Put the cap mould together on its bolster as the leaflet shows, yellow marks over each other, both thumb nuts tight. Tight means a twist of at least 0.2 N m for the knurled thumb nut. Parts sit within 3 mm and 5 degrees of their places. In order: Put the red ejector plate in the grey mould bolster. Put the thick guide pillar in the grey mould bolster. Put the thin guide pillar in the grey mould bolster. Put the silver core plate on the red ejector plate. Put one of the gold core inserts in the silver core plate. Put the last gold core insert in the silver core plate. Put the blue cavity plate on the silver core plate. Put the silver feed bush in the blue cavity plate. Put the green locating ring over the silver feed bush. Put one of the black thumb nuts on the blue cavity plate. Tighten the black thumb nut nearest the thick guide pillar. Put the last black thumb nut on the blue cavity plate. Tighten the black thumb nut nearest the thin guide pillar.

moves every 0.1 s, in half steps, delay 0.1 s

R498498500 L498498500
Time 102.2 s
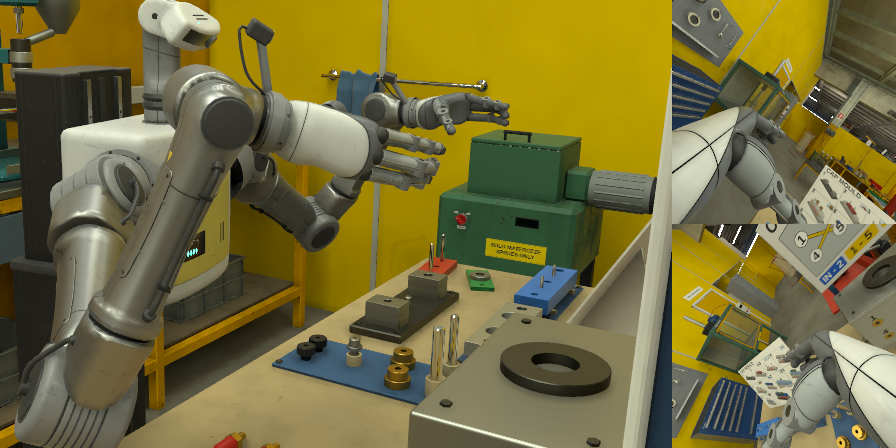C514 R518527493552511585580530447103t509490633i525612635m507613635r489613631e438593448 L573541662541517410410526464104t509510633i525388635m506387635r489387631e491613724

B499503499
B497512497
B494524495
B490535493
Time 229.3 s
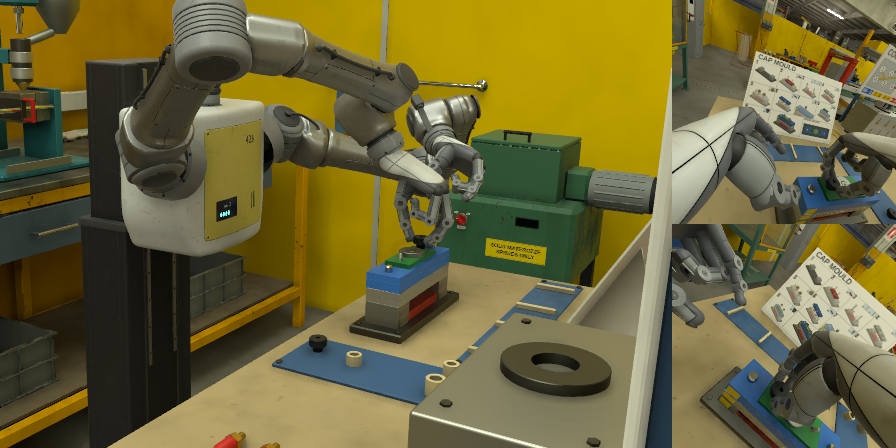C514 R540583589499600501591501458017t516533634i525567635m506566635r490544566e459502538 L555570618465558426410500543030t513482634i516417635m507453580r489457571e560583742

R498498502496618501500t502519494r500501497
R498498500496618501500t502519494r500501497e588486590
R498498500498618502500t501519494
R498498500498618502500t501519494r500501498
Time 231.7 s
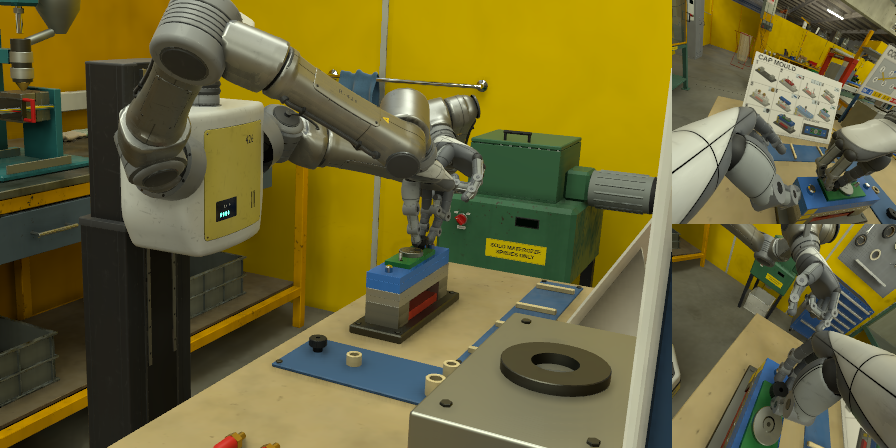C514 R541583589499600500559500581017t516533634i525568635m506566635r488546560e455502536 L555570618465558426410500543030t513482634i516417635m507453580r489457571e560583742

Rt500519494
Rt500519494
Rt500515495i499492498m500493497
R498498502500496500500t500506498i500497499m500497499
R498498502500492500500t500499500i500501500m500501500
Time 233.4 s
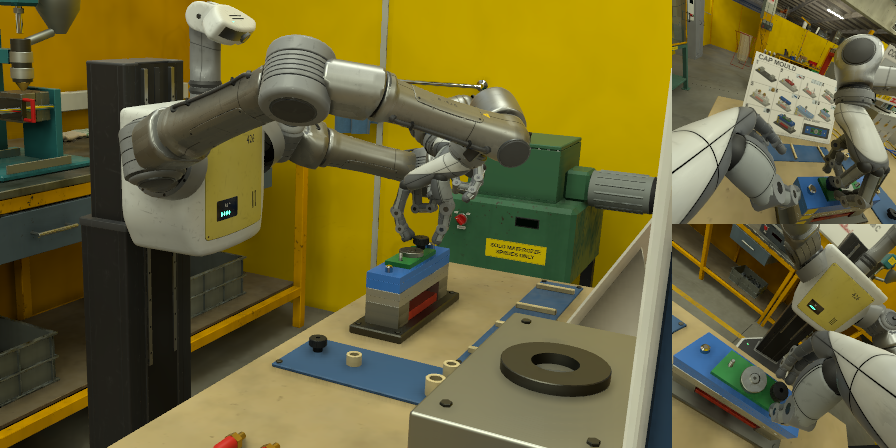C514 R541582589501600502408500538034t515526634i526576635m507576635r489543570e489517551 L556570618465558426410500543030t513482634i516417635m507453580r489457571e560583742

R498498502496384499500e522444574
R498496502496384497500e506438562
R496496501496384497500
R496498499496384499500
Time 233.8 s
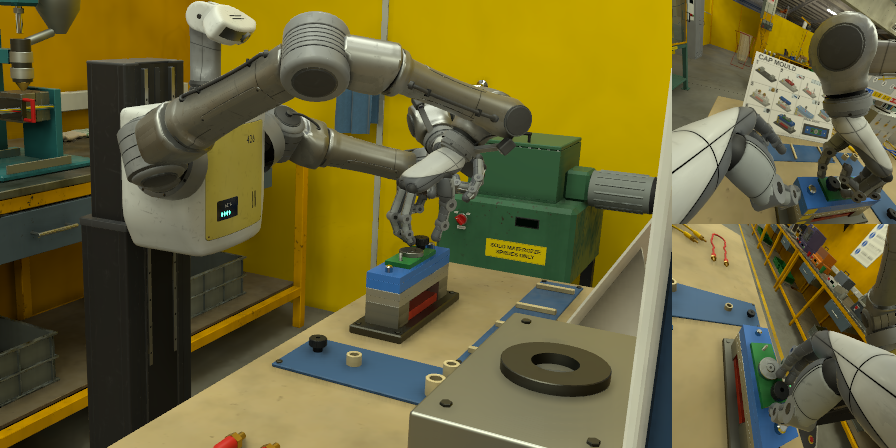C514 R541582590500600502410501456034t514526634i526576635m507576635r490543571e493507564 L556570618465558426410500543030t513482634i516417635m507453580r489457571e560583742

R498498498496384499500e473464503
R498496500498384498500
R496496501498384498500
R496498501500384498500
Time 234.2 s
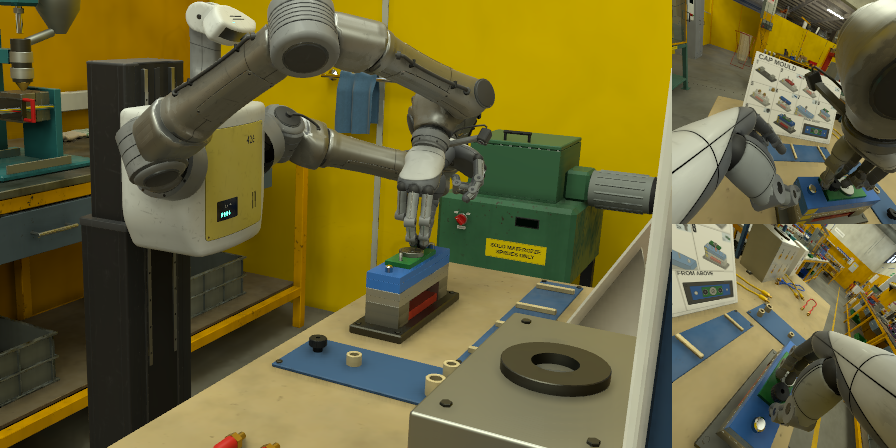C514 R541582590499600501473501404034t514526634i526576635m507576635r490543571e487500564 L556570618465558426410500543030t513482634i516417635m507453580r489457571e560583742

R496498499500382498500
R496496499501382496500
R496496499501384496500
R496498499502384498500
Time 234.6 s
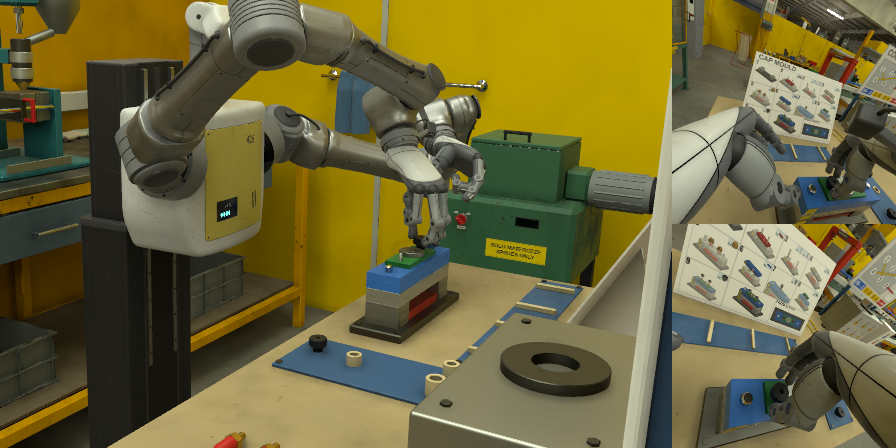C514 R541582590498600500555501416034t514526634i526576635m507576635r490543571e474498551 L556570618465558426410500543030t513482634i516417635m507453580r489457571e560583742

R494500499502384498500e414546413
R494500499503388496500
R496498499503424495500
hold
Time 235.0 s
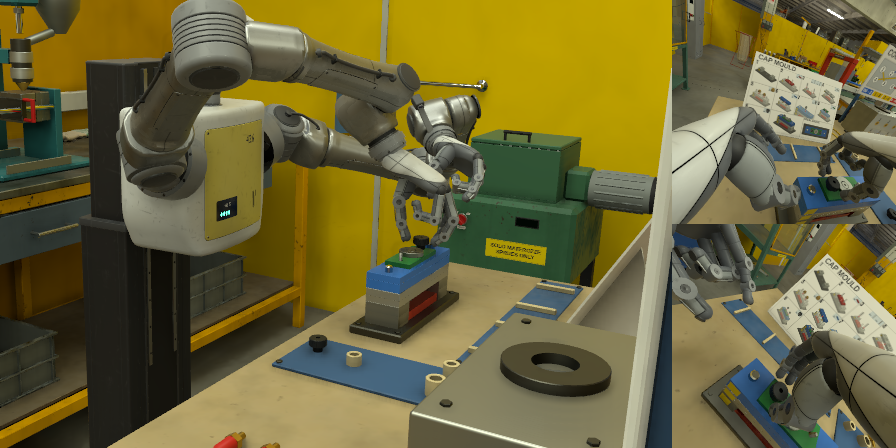C514 R540582590498600499599502484034t514526634i526576635m507576635r490543571e458507534 L556570618465558426410500543030t513482634i516417635m507453580r489457571e560583742

hold
hold
hold
hold
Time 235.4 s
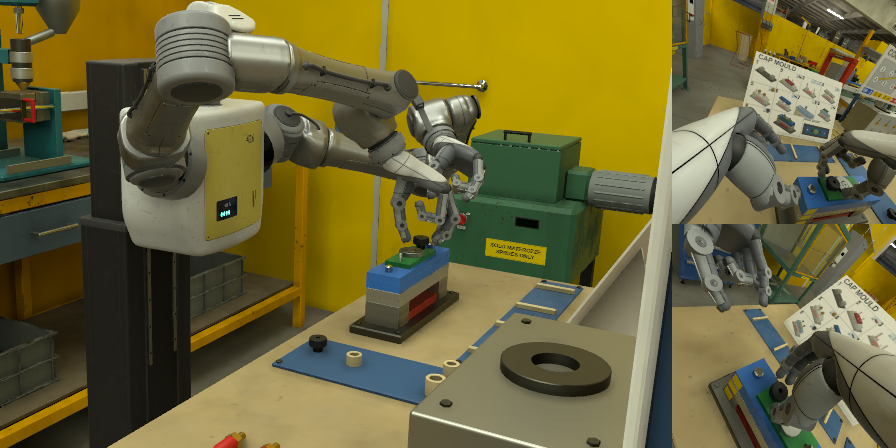C514 R541582590500600500600500497034t514526634i526576635m507576635r490543571e454509531 L556570618465558426410500543030t513482634i516417635m507453580r489457571e560583742

Rt500502500i500498500m500497500
Rt501504500i500496500m500495500
hold
Rt501504500i500496500m500495500
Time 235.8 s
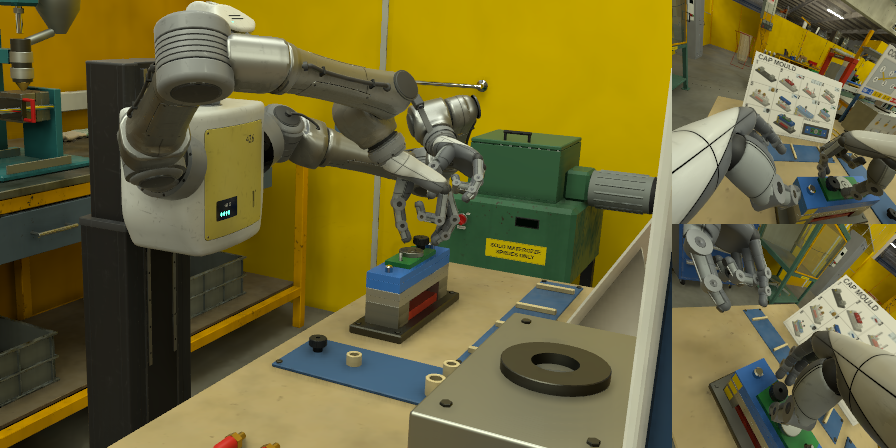C514 R540582589500600500600500497030t515527634i526575635m507573635r490543571e454509531 L555570618465558426410500543030t513482634i516417635m507453580r489457571e560583742

Rt500503500i500496500m500495500
Rt500503500i500496500m500495500
Rt500503500i500496500m500495500
Rt500499500i500496500m499500500
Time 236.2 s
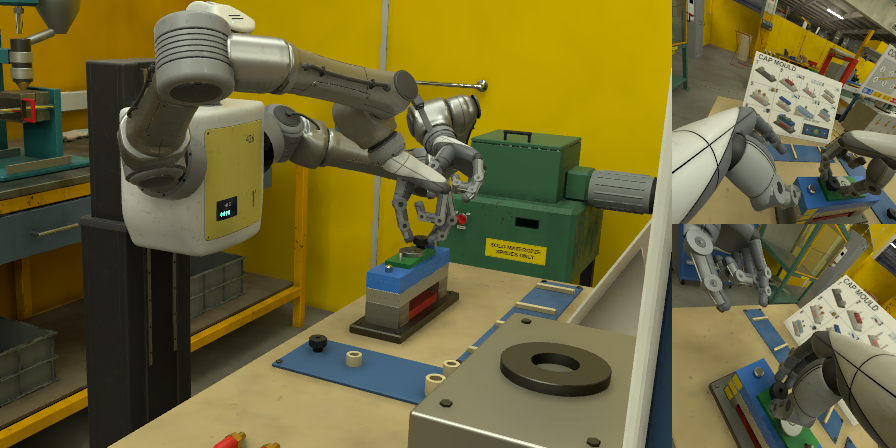C514 R540582589500600500600500497021t515531634i526569635m507568635r490543571e454509531 L555570618465558426410500543030t513482634i516417635m507453580r489457571e560583742

Ri500496500
Rt501510498i499496499m500494498r500500499
Rt502520494i498492497m500489496r500500497
Rt502520494
R498500502500510500500t502521493i498490496m499490495r500500497
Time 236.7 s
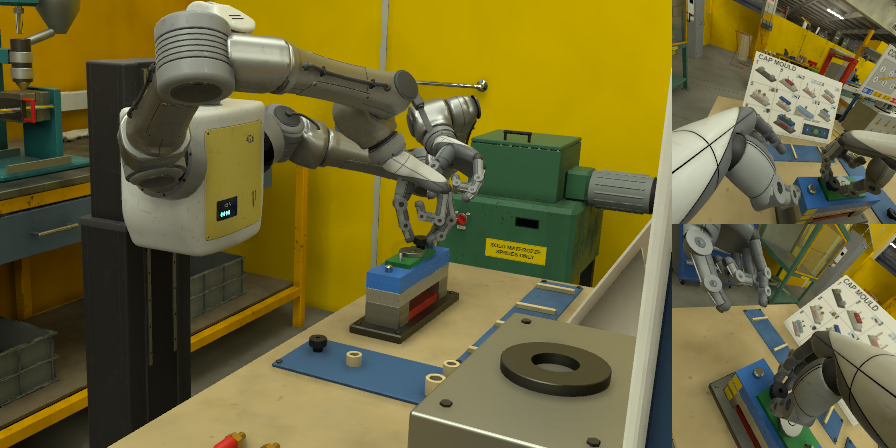C514 R541582589500600500600500497018t516532634i526567635m507566635r490543570e454509531 L556570618465558426410500543030t513482634i516417635m507453580r489457571e560583742

R498498502500532500500t502520493r500500497
R500498502500560502500t501520494r500500497e541464541
R500498502500588502500t501521493m500489496r500500497
R500498502498606502500t501521493r500501497
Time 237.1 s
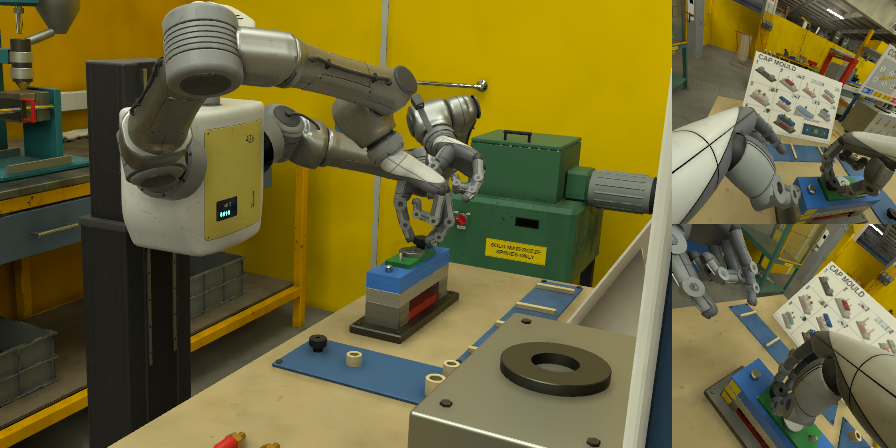C514 R540583589500600501598500481017t516533634i525567635m506566635r490543567e458506535 L555570618465558426410500543030t513482634i516417635m507453580r489457571e560583742

R500498502498614500500t502524491i498488496m500488495r500501497e590466586
R500498502498616502500t502527490i498487496m500486494r500501497
R500498500498616502500t502529489
R498500500498614502500t502529488m499486493r500501498e577506571
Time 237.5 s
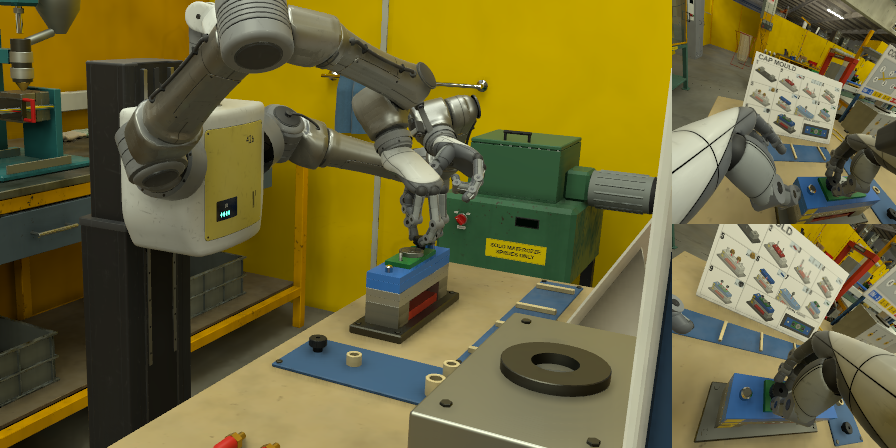C514 R540583590500600502549501413017t516533634i525567635m507566635r490544562e474499551 L555570618465558426410500543030t513482634i516417635m507453580r489457571e560583742

R498500500498614502500t502529488
R498500500498614502500t502529488r499502499e559522551
R498500500500616502500t502529489i498487495e546518546
R498498500500614502500t502529489
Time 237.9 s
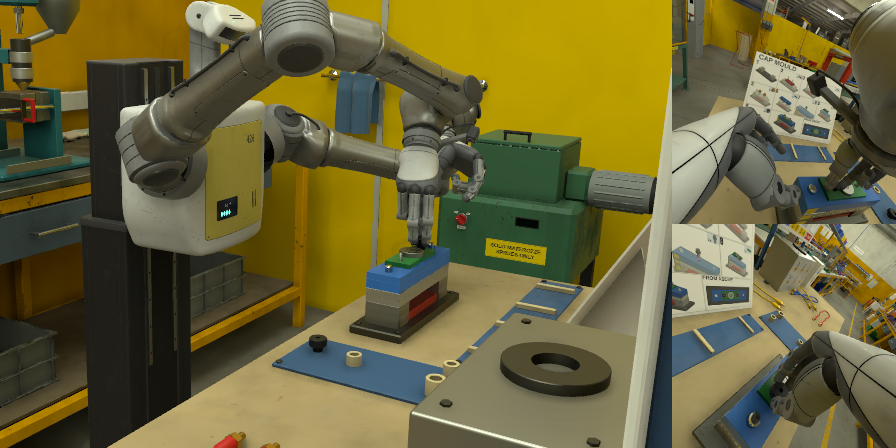C514 R541583590500600500468500405016t516533634i526567635m506565635r489545560e488501564 L556570619465558426410500543030t513482634i516417635m507453580r489457571e560583742

R498498498502614500500t502528489e530536504
R498500498502614500500t502529489
R496500497500616500500t502528489
R496500497500616500500t501529489
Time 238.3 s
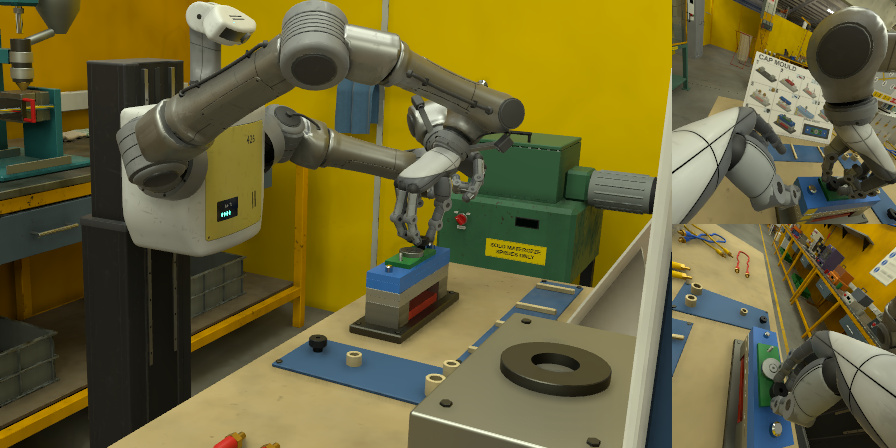C514 R541583590500600500409500460016t516533634i526566635m506565635r489547560e493506566 L556570618465558426410500543030t513482634i516417635m507453580r489457571e560583742

R496498497502614500500t501529489m500487494
R496500497502614498500t501529489
R496500497502616498500t501529489
R496498497502616498500t501529489e440498436
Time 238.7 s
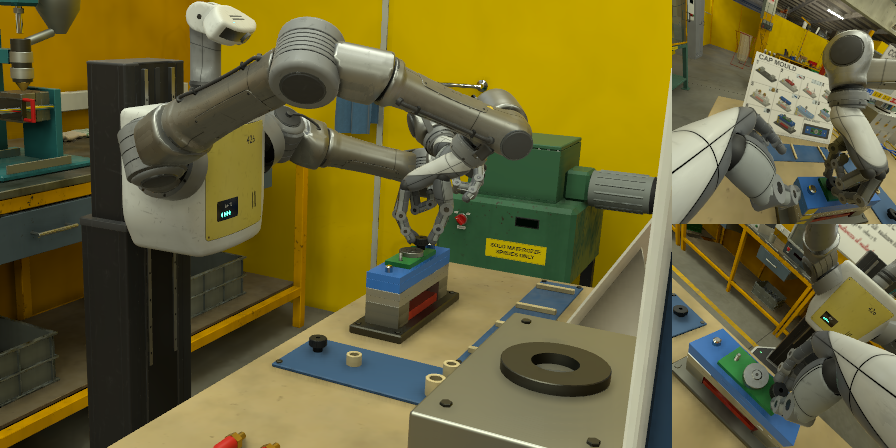C514 R541583590500600499409500540016t516533634i526566635m506565635r489547560e489511556 L556570618465558426410500543030t513482634i516417635m507453580r489457571e560583742

R496498497502616498500t501529489
R496498497502616498500t501529489
R496500497502616498500t501529489
R496500497502610498500t501529489e414488452
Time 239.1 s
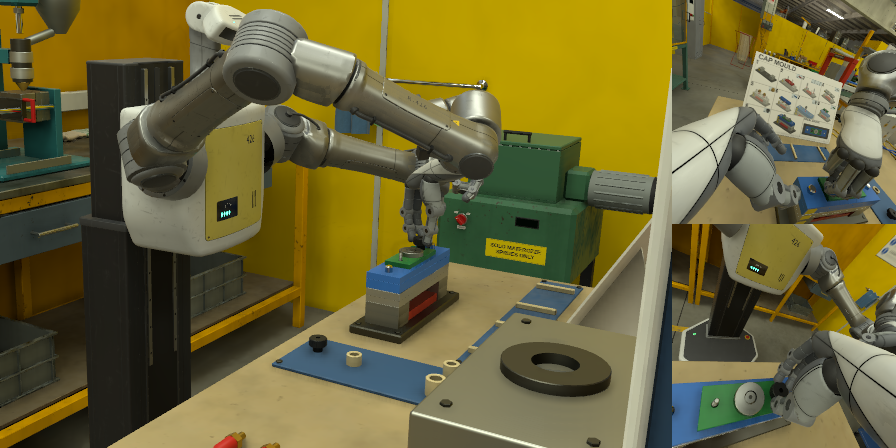C514 R541583590499600499469501595016t516533634i526566635m506565635r489547560e474508543 L556570618465558426410500543030t513482634i516417635m507453580r489457571e560583742

R496498499502600498500t501529489e422490461
R498498500503586496500t501529489m500486494
R498498500501572496500t501529489e452490486
R498498500500552498500t501528489
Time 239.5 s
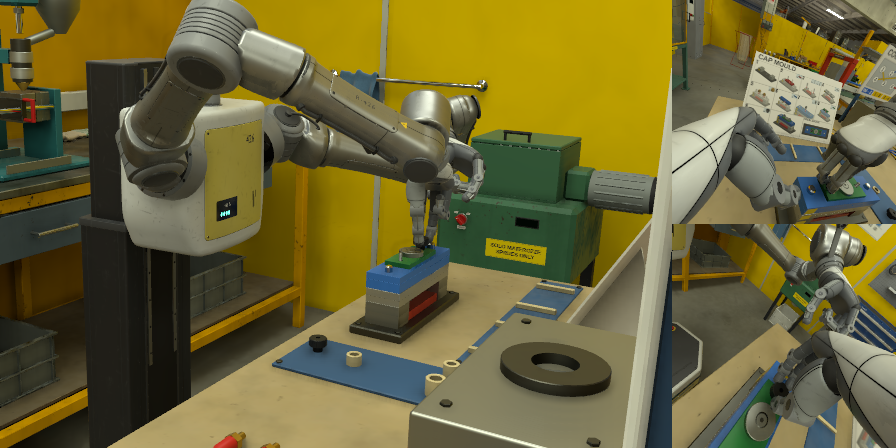C514 R541583590499600500533501594016t516533634i526566635m506566635r489547560e458504536 L555570618465558426410500543030t513482634i516417635m507453580r489457571e560583742

R498498500502526498500t501529489i497489496m499485493
Rt501529489
Rt500529489
Rt500528489
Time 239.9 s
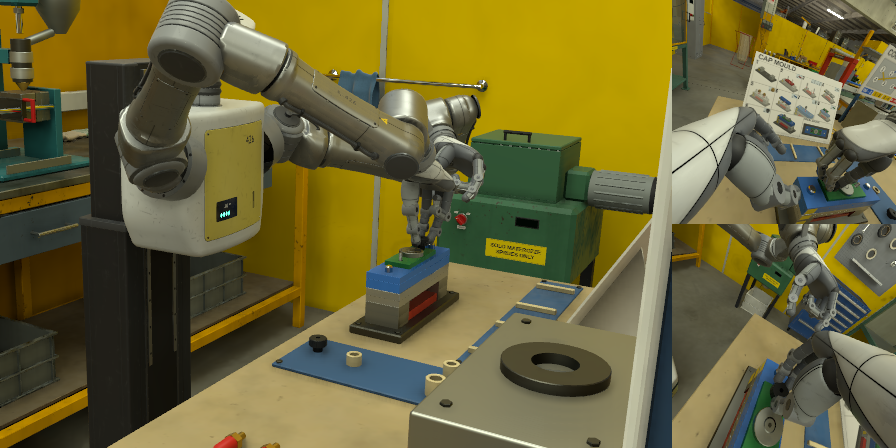C514 R540583590500600501559499581016t516533634i526566635m506566635r489547560e454503535 L556570618465558426410500543030t513482634i516417635m507453580r489457571e560583742

Rt500528489
Rt500528489
R500498498498502500500t500529489
Rt500528489
Rt500528489i498488496
Rt500528489
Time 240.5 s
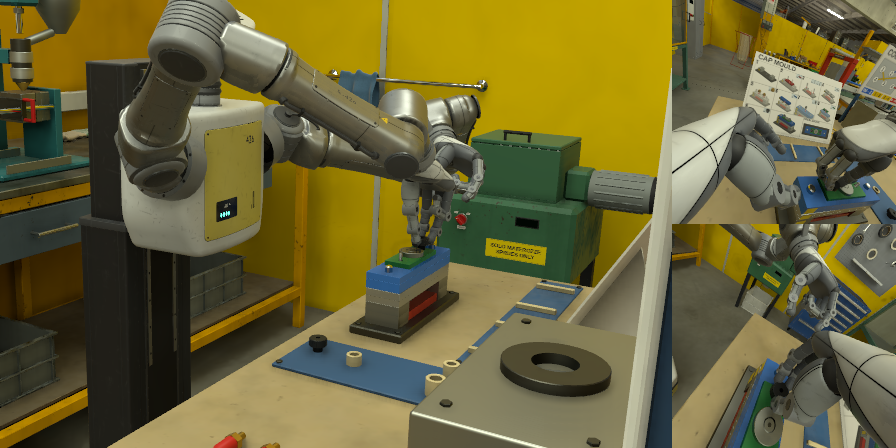C514 R541583589500600500559500581016t516534634i526566635m506566635r489547560e454503535 L555570618465558426410500543030t513482634i516417635m507453580r489457571e560583742

Rt500528489
Rt500523492i498491497m500488495
R498498500500498500500t500509498i499496499m500495498
R498498500500492500500t500499500i500501500m499500500
R498498500500476500500m499500500
R498496498500454500500i500501500m500501500
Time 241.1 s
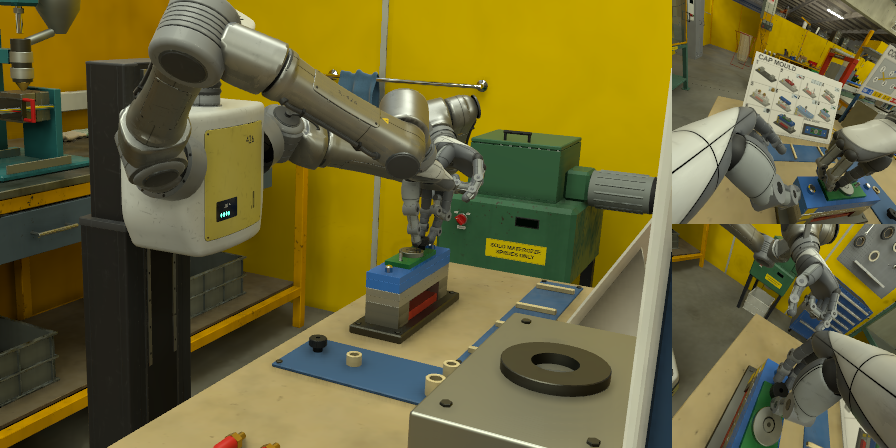C514 R541583589500600500557500582018t516532634i526567635m506567636r489547560e454503535 L556570618465558426410500543030t513482634i516417635m507453580r489457571e560583742

R500496500500428500500t500499500i500501500
R500496500500408500500t500498500i500502500m500502500
R498498502500398500500t499494500i499505499m500507499r500499503
R496498501500396500500t499494500i499508500m501509499r501498506
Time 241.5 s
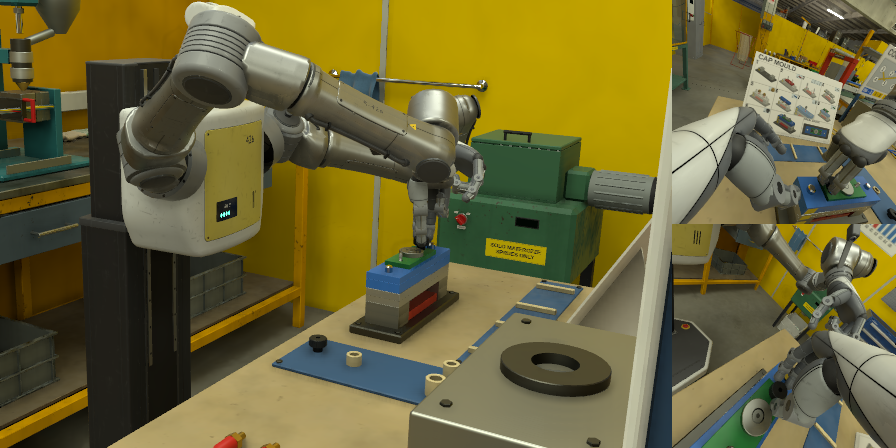C514 R541582589500600500512500599022t515531634i527570635m506569636r489547560e464511535 L556570618465558426409500543030t513482634i516417635m507453580r489457571e560583742

R498498502500396502500i499506500m501507499r501497507
R500500502500396502500i500502500m501502500r500498507
R499500504498396502500i500499500r500499505e583516562
R497500504498394502500
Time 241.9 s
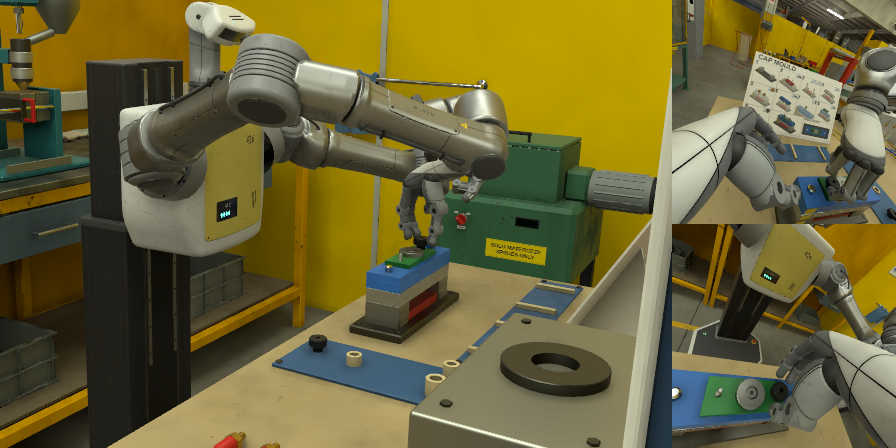C514 R541582589501600502440499580035t514525634i526577635m507577635r489543568e480517543 L555570618465558426410500543030t513482634i516417635m507453580r489457571e560583742

R497500504498396500500
R498504502496400499500r500500501e547494559
R498502502496434501500
R498498502496474501500
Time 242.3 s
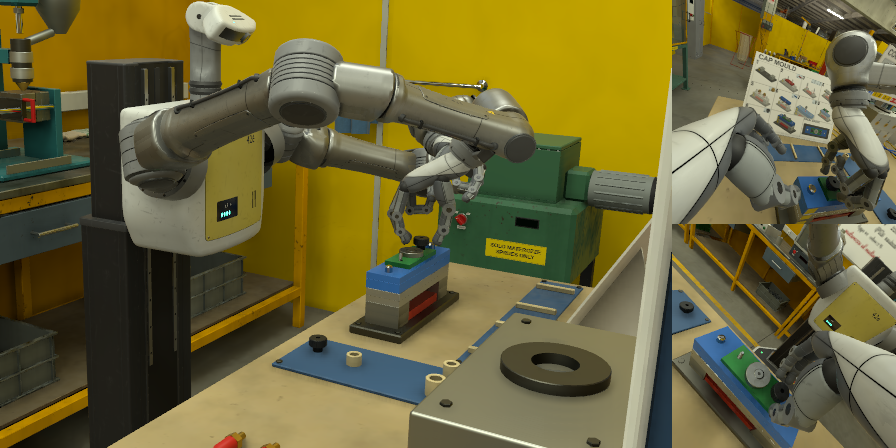C514 R541583589500600502404500527035t514525634i526576635m507576635r489543571e491517554 L556570618465558426410500543030t513482634i516417635m507453580r489457571e560583742

hold
hold
R496500499500500500500
hold
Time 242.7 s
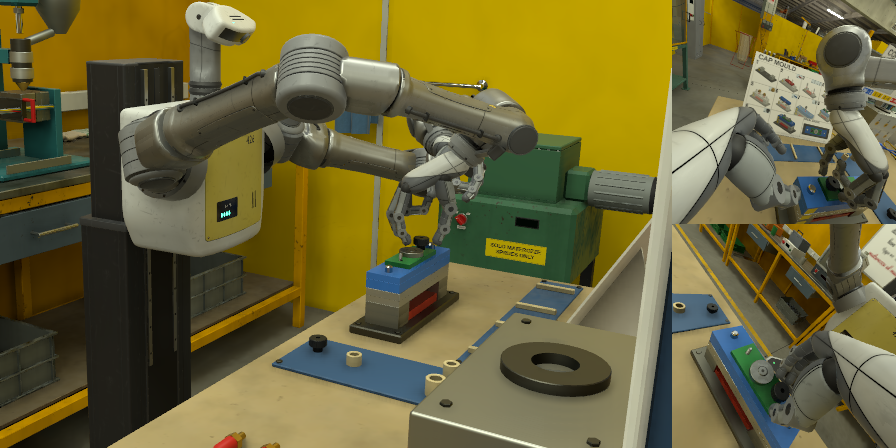C514 R541583589500600500400500506035t514525634i526576635m507576635r489543571e493517556 L556570618465558426410500543030t513482634i516417635m507453580r489457571e560583742

R498498502t500502500i500498500m500498500
Rt501504500i500496500m500496500
R500498502498500500500m500496500
Rt501503500i500496500m500496500
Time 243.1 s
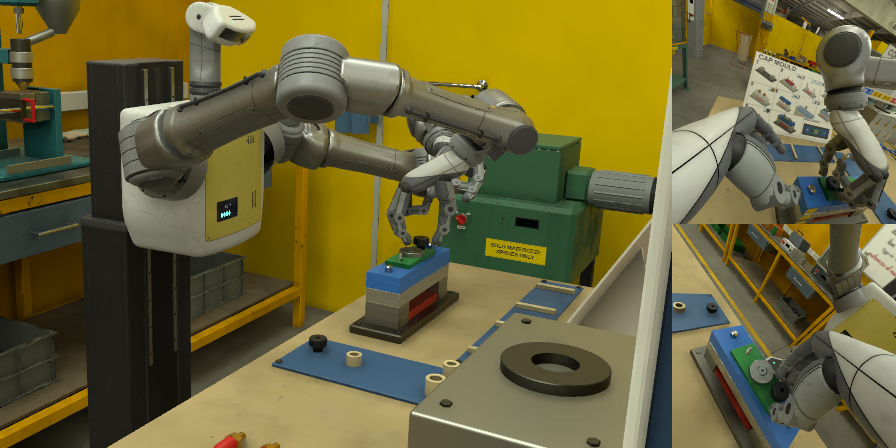C514 R541583589500600501400500506031t515527634i526574635m507575635r489543571e493517556 L556570618465558426410500543030t513482634i516417635m507453580r489457571e560583742

R498498502t500503500i500496500m500496500
Ri500496500m500496500
Rt500503500i500496500m500496500
Rt500503500i500501500m500496500
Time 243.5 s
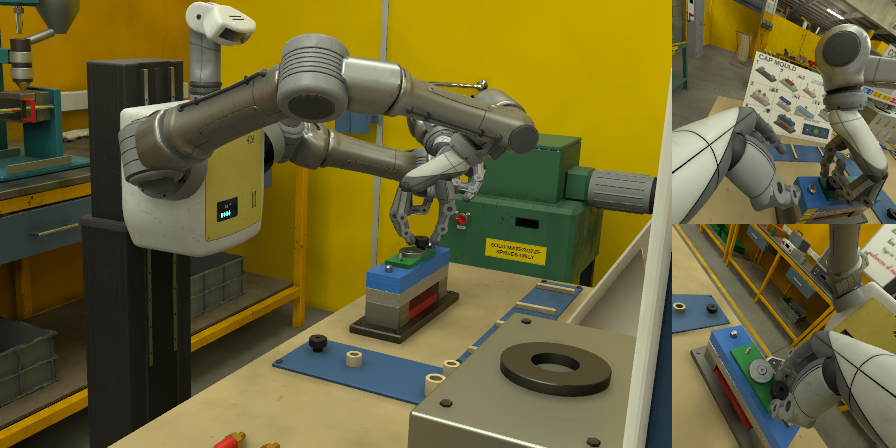C514 R541583590500600500400500506023t515531634i526570635m507570635r489543571e493517557 L556570618465558426410500543030t513482634i516417635m507453580r489457571e560583742

R498498500500516500500t500503500m500501500
R498500500500550498500t500504499i499497499m500498499
R496500497500578498500t501518494i498489497m499491496r500501498
R495498497502588500500t503529488i497482494m499484493r500500497e465508454
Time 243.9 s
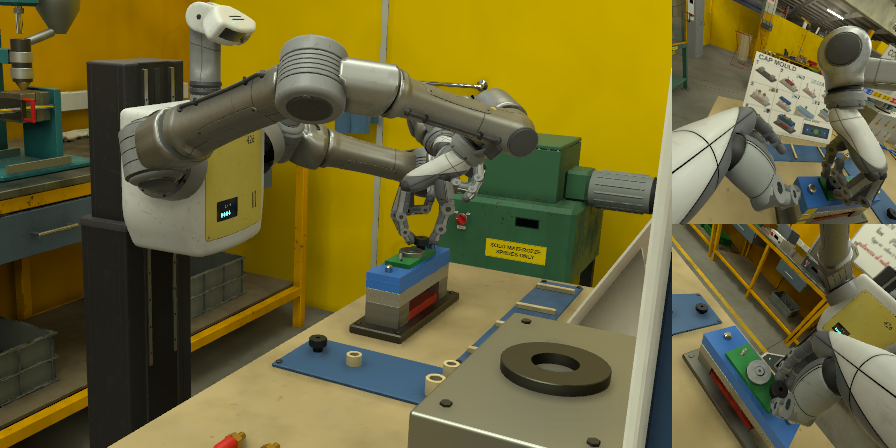C514 R541583590500600499402500522021t516532634i526570635m507569635r489543571e492517555 L556570619465558426410500543030t513482634i516417635m507453580r489457571e560583742

R495498497502590500500t504536484i497480493m499483492r500500497
R496498499500590498500t504535484i497482493r500500497
R496498499502574498500t504536484i497483494m499483492r500500497
R496498499502542500500t504536484r500500497
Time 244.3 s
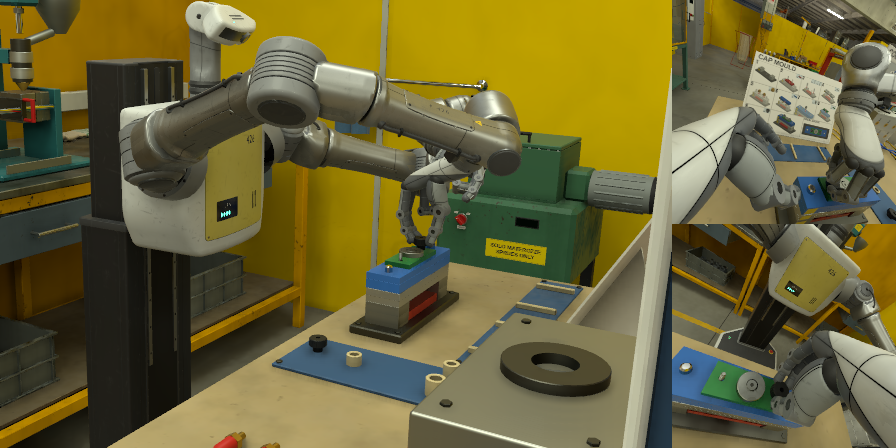C514 R541583589500600499435501576016t516534634i526566635m507567634r489544568e483517545 L556570618465558426410500543030t513482634i516417635m507453580r489457571e560583742

Rt504536483r500500497
Rt504536483m499482491r500501497
Rt504536483r500501497
R500498502500510498500t504536483r500501497
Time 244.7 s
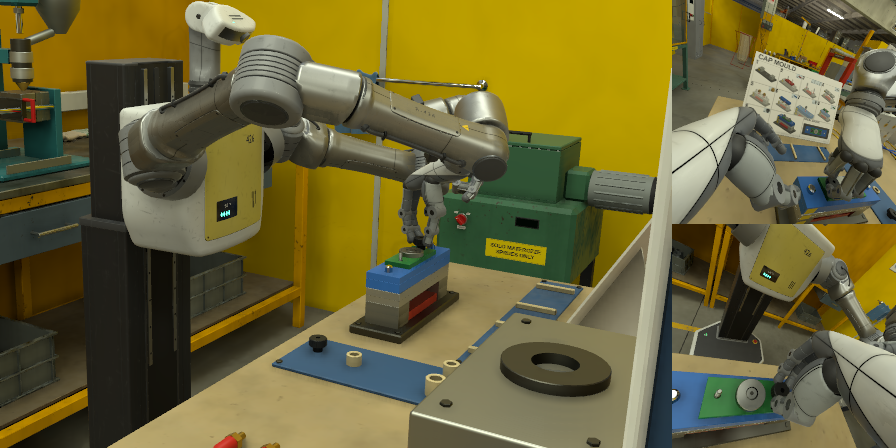C514 R541583589499600500449500586016t516534634i526566635m507568635r489544564e479517542 L556570618465558426410500543030t513482634i516417635m507453580r489457571e560583742

R500498502500528498500t504536484m498481491r500501498
R498498502500534498500t504536484e478492487
R500498502500522500500t503535484i497485494m497480491r500502499
R502498502500508500500t503535484i498487495
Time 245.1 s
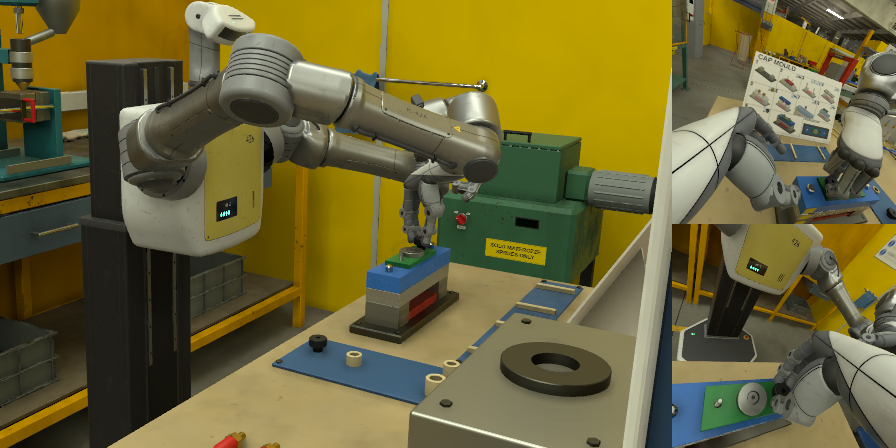C514 R540583589500600500460500591016t516535633i526565635m508569635r489545561e475516539 L555570618465558426410500543030t513482634i516417635m507453580r489457571e560583742

Rt503535484
Rt503535484m501481491
Rt501520493i498492497m501489495
Rt500502500i499499500m500499500
R500500502t500499500i499500500m499500500
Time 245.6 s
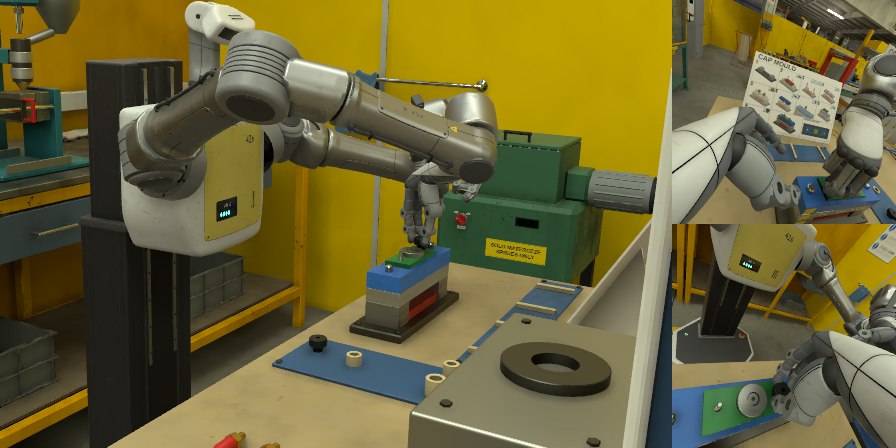C514 R541583589500600500465500594015t516534633i527564635m505568635r489547560e475516539 L555570618465558426410500543030t513482634i516417635m507453580r489457571e560583742

R500498502i499501500m500501500
Rt500500499
R500496502i499501500m500501500
R498492502t500497500i500503500m499504500
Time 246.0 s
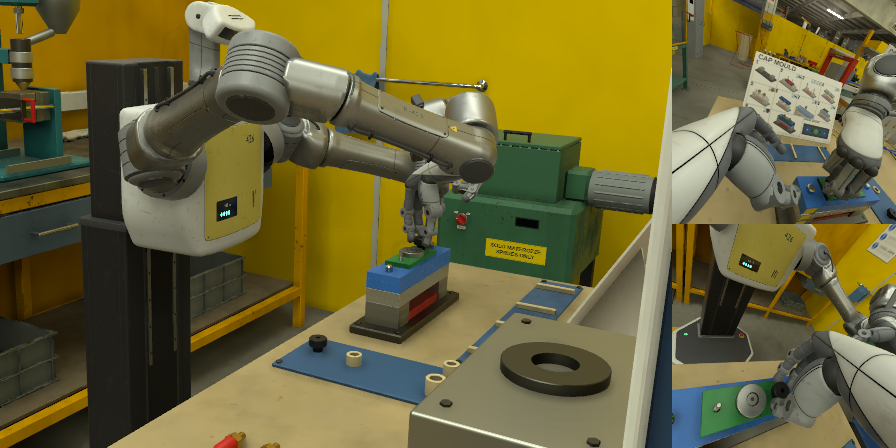C514 R541583589500600500465500594020t516532633i527567635m505569635r489547560e475516539 L556570618465558426410500543030t513482634i516417635m507453580r489457571e560583742

R498480502t499493500i499509499m500508500r500498505
R495466495t499492500i499510499m501506500r500497507
R488452481t499495500i499506500m502503500r500497507
R474454458500502500500t500499501r500499506
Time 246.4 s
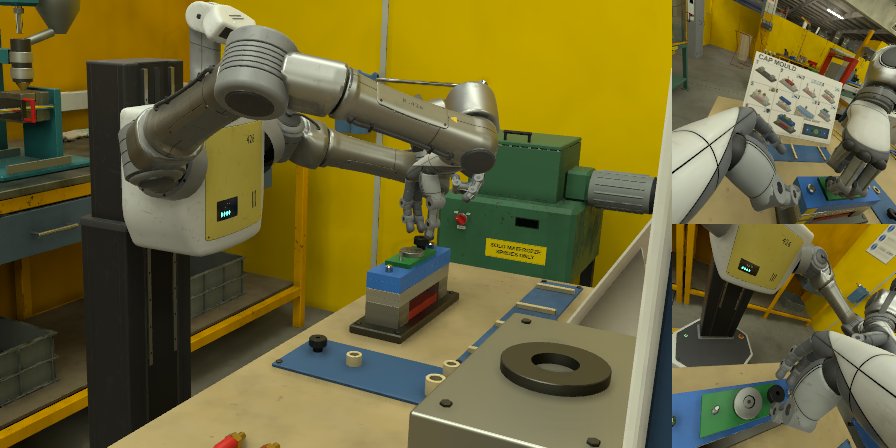C514 R540578589500600500465500594035t514525633i526576634m505576635r489544566e474514539 L556570618465558426410500543030t513482634i516417635m507453580r489457571e560583742

R454472427500504500500i500499501m501500500
R436498403500504500500r500500503
R426520395500504500500e425512456
R423536396
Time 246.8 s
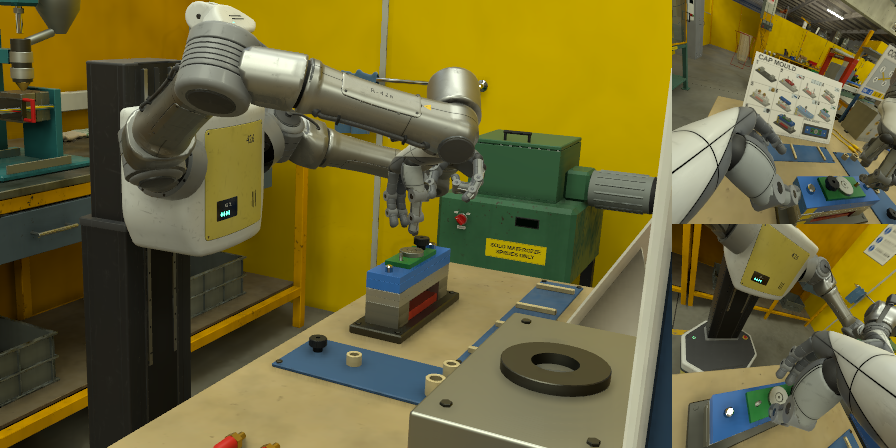C514 R530574572501600500468500595035t514525634i525576635m506576635r489544571e462513533 L555570618465558426410500543030t513482634i516417635m507453580r489457571e560583742

R422544402500504502500
R421552408
R420558412500504502500
R424560421e439526477
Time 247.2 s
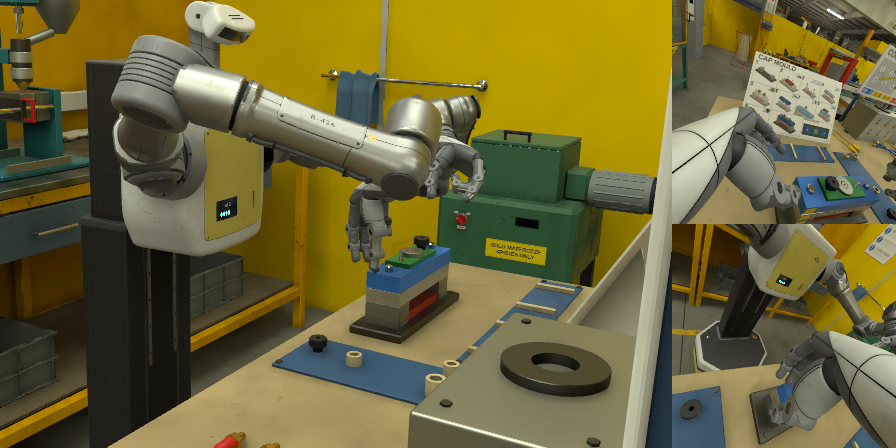C514 R514584552501600501470500595034t514525634i525576635m506576635r489544571e445518524 L555570618465558426410500543030t513482634i516417635m507453580r489457571e560583742

R432560433498502502500e450522484
R447554452498502502500e466520489
R463548470
R481532484
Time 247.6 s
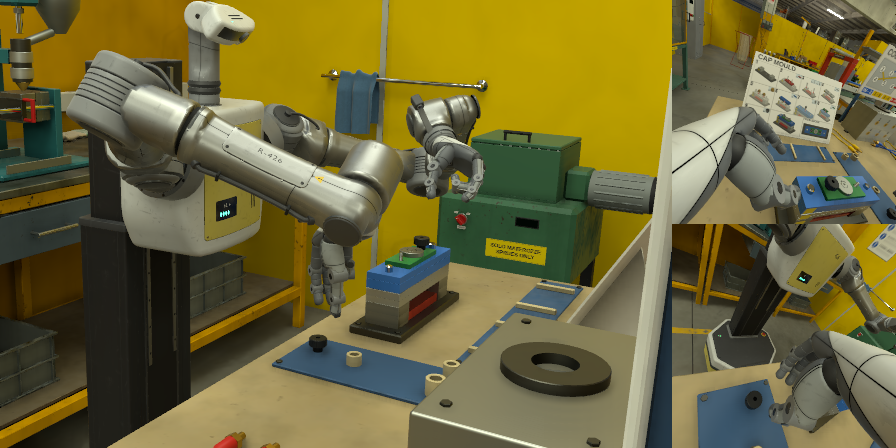C514 R502597538500600500472500596034t514525634i525576635m506576635r489544571e432523520 L555570618465558426410500543030t513482634i516417635m507453580r489457571e560583742

R493514494
R498502502
hold
hold
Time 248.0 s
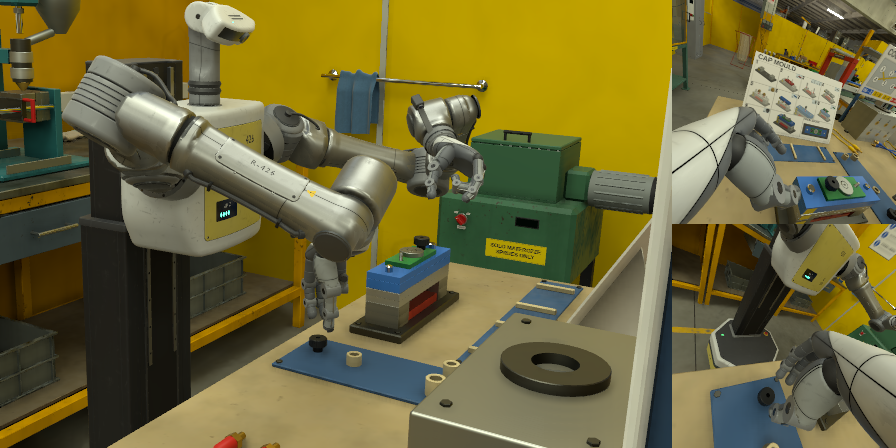C514 R500600537500600500472500596034t514525634i525576635m506576635r489544571e431524519 L555570618465558426410500543030t513482634i516417635m507453580r489457571e560583742

hold
hold
R499496504
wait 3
R498514500
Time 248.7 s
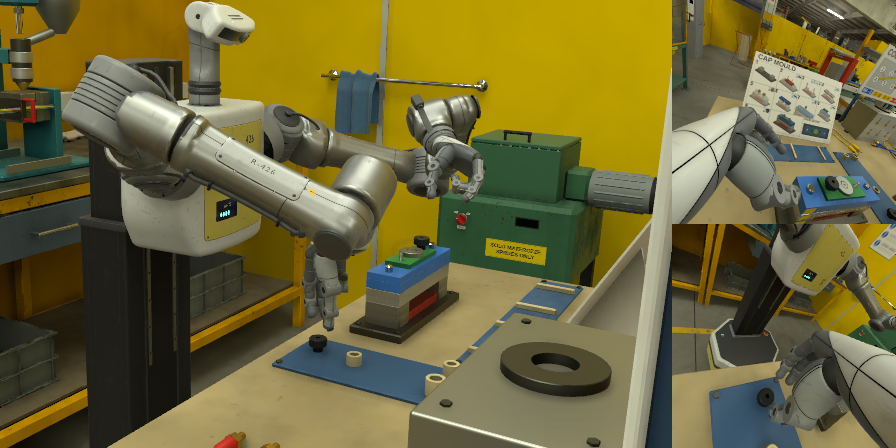C514 R500600537500600500472500596034t514525634i525576635m506576635r489544571e431524519 L555570618465558426410500543030t513482634i516417635m507453580r489457571e560583742

R494530499
R492536498500502498500
R494530499
R494516501
